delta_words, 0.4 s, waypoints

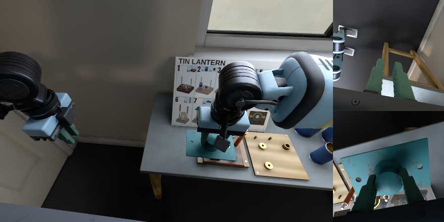R 133 393 218, 0 100 1, -99 0 11, 39. L -273 377 222, 0 100 0, 3 0 100, 17. Base. Head 6 50. Camera 583, 0 77 64, 100 0 0

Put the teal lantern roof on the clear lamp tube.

R right 44 down 6 away 37 close 10 L right 0 B500500500
